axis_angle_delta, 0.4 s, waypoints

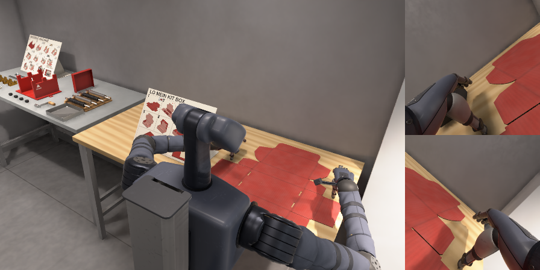R 725 -268 841, 48 12 -87, 84 21 50, 96, tips 14 -10 124, 21 106 124, 4 106 125, -13 107 122, -28 104 102. L 735 205 841, 49 -5 -87, -86 9 -49, 96, tips 14 11 123, 21 -106 124, 4 -106 125, -13 -107 122, -28 -104 102. Base. Camera -516 -364 1696, 74 46 -50, 54 -84 2

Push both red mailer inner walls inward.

right position: -1.6 0.1 -0.2; rotation: 0.58 -0.51 -0.63 0.1; thumb: 0.3 -0.6 -0.3; ring: 0.0 0.0 0.0
left position: -1.5 0.2 -0.2; rotation: 0.14 -0.92 0.35 0.3; thumb: 0.1 0.3 -0.1
base: 0.0 0.0 0.0
